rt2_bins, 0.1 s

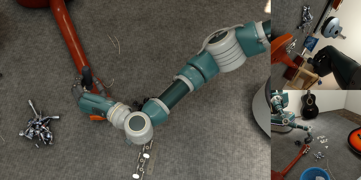R 602 -497 160, -40 -90 -20, 92 -40 -3, 19, tips 4 29 123, 21 61 125, 4 63 126, -13 64 123, -27 63 109. Camera 823 -87 1004, -34 -33 -88, -80 60 8

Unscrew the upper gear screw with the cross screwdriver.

0 128 128 127 128 130 118 245 128 128 128 128 128 128 128 128 128 128 128 128 128 128 128
